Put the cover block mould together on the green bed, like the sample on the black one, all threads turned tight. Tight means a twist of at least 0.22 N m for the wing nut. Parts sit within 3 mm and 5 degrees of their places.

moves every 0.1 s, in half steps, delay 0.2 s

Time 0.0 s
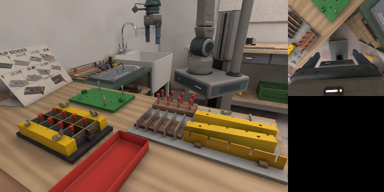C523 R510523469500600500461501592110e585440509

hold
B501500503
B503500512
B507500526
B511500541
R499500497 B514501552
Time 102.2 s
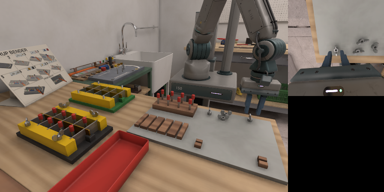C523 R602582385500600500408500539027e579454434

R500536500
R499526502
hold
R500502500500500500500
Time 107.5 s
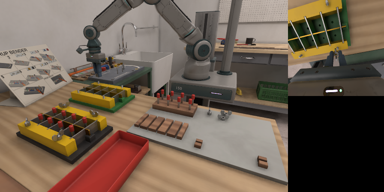C523 R431571475501600499419501559016e508469474

hold
hold
hold
R500500500
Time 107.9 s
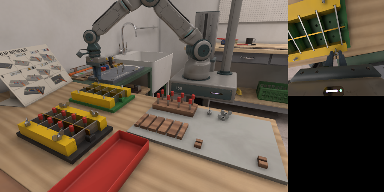C523 R431573474500600499419501559016e507470474

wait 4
R500502500
R502504501502500501500
R503506499
R501506498
R500510500
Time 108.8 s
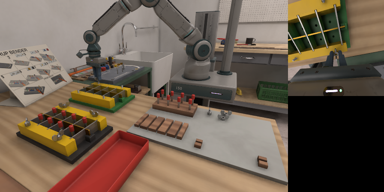C523 R431574475500600500419500559016e507470474

R499512502
R500512500
R500512500
R501512498
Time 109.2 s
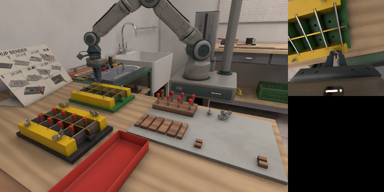C523 R431576475500600500419500559016e506471474

R500508500
hold
hold
R500502500499546502500
R500502500499594502500
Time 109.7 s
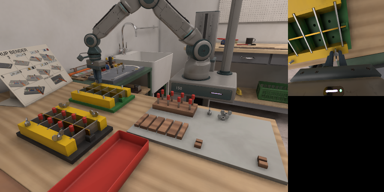C523 R431577475500600500419500559016e505471474

R500502500500618500500
R500502500500610500500
R500500500500572500500
R500500500500530500500
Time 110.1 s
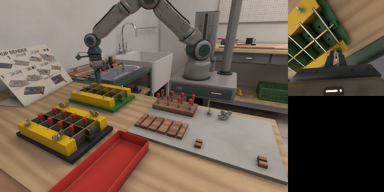C523 R431577474500600500468500595016e506472467

hold
hold
R500500500500500500522
hold
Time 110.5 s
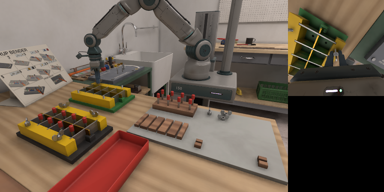C523 R431577474500600500489500599016e506473466

hold
hold
hold
R499490504
R495480511
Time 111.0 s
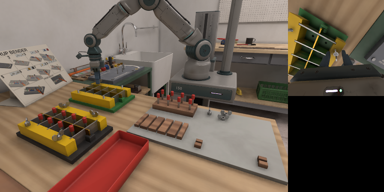C523 R431577474500600500489500599038e506473466

R476482515500492500500
R458492516500484500500
R462500525500480500500
R483500537500478500500
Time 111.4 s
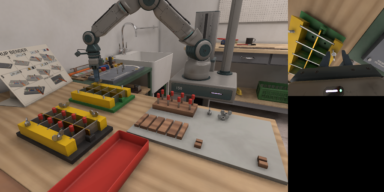C523 R426575477500600500484500599038e504474468

R511498541500478500500
R532500535500478500500
R547500516500480500500
R552500501500480500500
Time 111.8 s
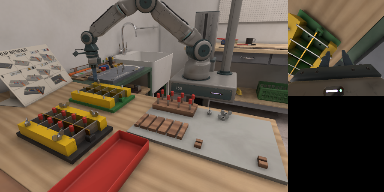C523 R426575483500600499469501595038e504474473

R534500477500478500500
R512500460501478498500
R484500451501478498500
R463500454500478500500
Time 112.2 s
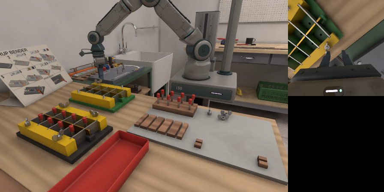C523 R433575481500600499456500590037e508469473

R449500471500478500500
R443500491500480500500
R459500519500480500500
R479500536499480502500
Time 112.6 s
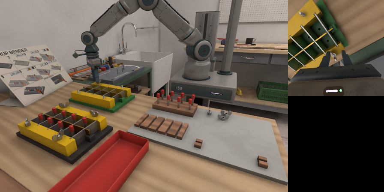C523 R425575475500600500442500582038e503475471

R505500544499478502500
R528500545500478500500
R543500529500480500500
R547500509500480500500
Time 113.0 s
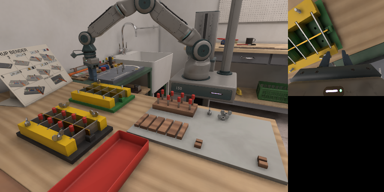C523 R424575482500600499431501572038e502475476

R533500479500478500500
R516500458501478498500
R494500443501478498500
R472500444501478498500
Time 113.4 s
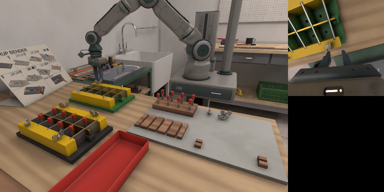C523 R430575480500600499421500561037e506470477

R456500457500478500500
R452500483500480500500
R462500514499480502500
R474500536499480502500
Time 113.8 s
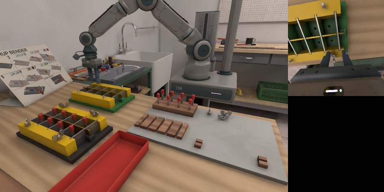C523 R424575472501600500412501548038e502475474

R497500548500480500500
R519500548500478500500
R536500536500478500500
R542500516500480500500
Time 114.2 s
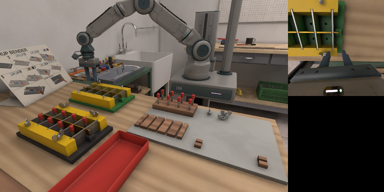C523 R422575479500600499406501535038e501476479

R534500481500480500500
R526500457500478500500
R505498441500478500500
R487500439500478500500
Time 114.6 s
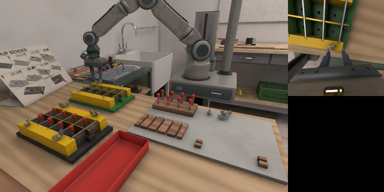C523 R429575478500600499402500521037e505471480

R467500452500478500500
R459500478500480500500
R461500512500480500500
R470500535500480500500
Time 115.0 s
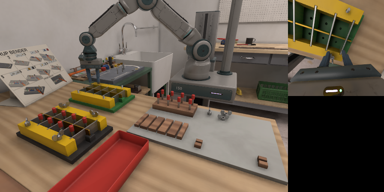C523 R424575469500600500400500505038e502475477

R490500548500478500500
R510500550500478500500
R527500539500480500500
R539500514500480500500
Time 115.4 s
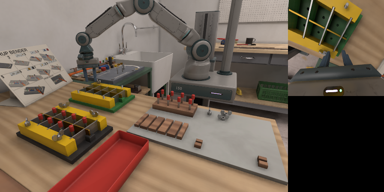C523 R422575477500600500400500490038e500477482

R542500484500478500500
R536498459500478500500
R519500443501478498500
R503502445501480498500
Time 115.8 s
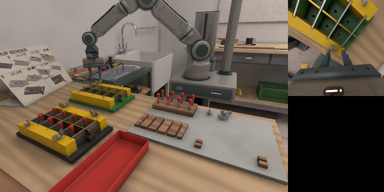C523 R429575476500600500403500476037e504471483

R503510485498488499500
R512516529
R514516538
R506510516500500500500
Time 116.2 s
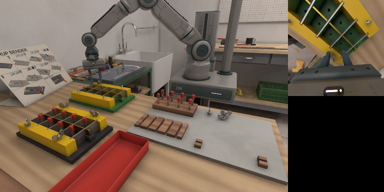C523 R431577474500600499406500467038e504471482

R501506498
hold
hold
hold
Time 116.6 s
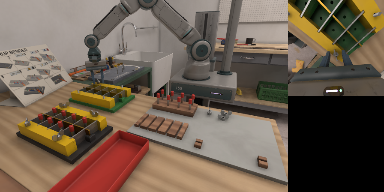C523 R431578474500600500406500467038e504471483

R500500500500500500462
hold
hold
hold
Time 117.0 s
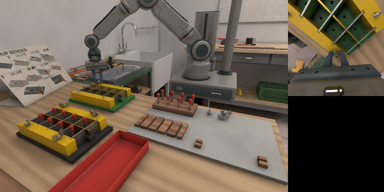C523 R431578474500600500406500467016e504472483

R500500500500506500500
R500500500500536500500
R500500500500568500500
R500500500500588500500
R500500500502592501500
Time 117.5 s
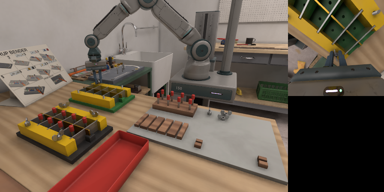C523 R431578474500600499402500482015e504471481

R500500500502592501500
R502498501500590500500
R502498501500590500500
R502498501500590500500
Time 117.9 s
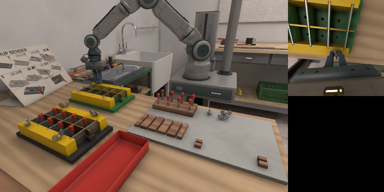C523 R431578474500600500411500545015e505472475

R502498501500592500500
R500498500500592500500
R501498498502592501500
R500498500502588501500
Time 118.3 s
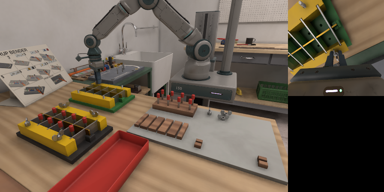C523 R431578474500600499455501589016e505472469

R500498500500570500500
R500500500500474500500
hold
hold
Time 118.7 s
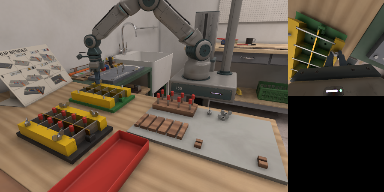C523 R431578474500600500503500600016e505473466

hold
hold
R500500500500500500511
hold
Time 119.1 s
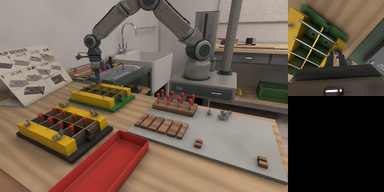C523 R431578474500600500481500598015e505473468

hold
hold
R503492499
R503474499
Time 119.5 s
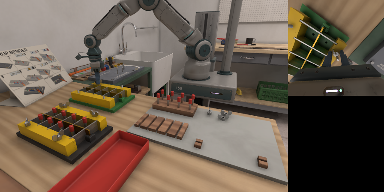C523 R431578474500600500481500598026e505473468

R507456497
R517446489
R541452474
R570464455500502500500
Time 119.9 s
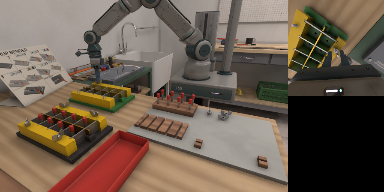C523 R432571474500600500481500598026e509469468

R592482443500504500500
R603494438500506500500
R604500439501506498500
R603502438501508498500
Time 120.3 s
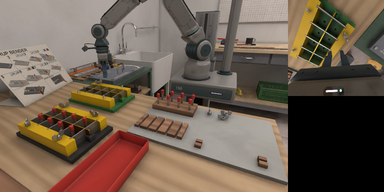C523 R449566463499600500483500599026e523458464

R603502438498508499500
R603502438498508499500
R603500438500506500500
R601502437501506498500
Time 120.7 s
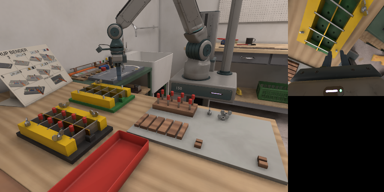C523 R473567450499600500489500599026e537451462

R601502437501508498500
R603502438498508499500
R603500438498508499500
R603500438500506500500
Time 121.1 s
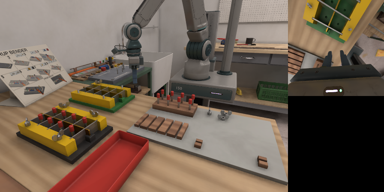C523 R492567438500600500494500600026e550446462

R601502437500506500500
R603502438498508499500
R603502438499508497500
R601502437501508498500
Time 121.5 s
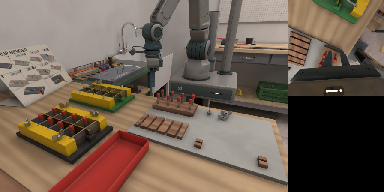C523 R513567426499600500499500600026e560443463

R601502437500508500500
R603502438500508500500
R603500438498506499500
R601500437498506499500
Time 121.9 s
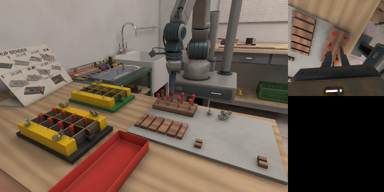C523 R537568412500600501505499600026e567443462

R601502437498508499500
R601502437501508498500
R601504437501508498500
R601510437498506499500
